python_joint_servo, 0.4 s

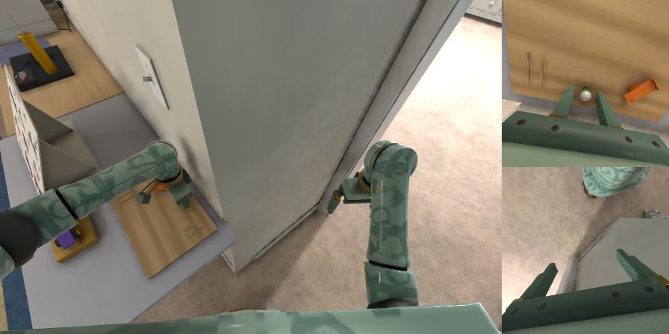R joints 11 -1 11 108 114 152 104, 383 -296 90, 0 0 -100, 0 100 0, 110. L joints 48 30 -68 79 80 -94 20, 464 193 31, 0 0 -100, 81 59 0, 40. Torso joints 392. Base. Camera 121 -4 660, 59 -3 -81, -5 -100 0
right.servo_j([0.197, -0.020, 0.193, 1.887, 1.984, 2.658, 1.821])
right.gripper.move(0.110)
left.servo_j([0.830, 0.525, -1.179, 1.386, 1.398, -1.645, 0.341])
left.gripper.move(0.040)
torso.move(0.392)
base.move(0.000, 0.000, 0.000)

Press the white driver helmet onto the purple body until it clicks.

left.servo_j([0.827, 0.520, -1.179, 1.372, 1.391, -1.634, 0.330])
left.gripper.move(0.009)
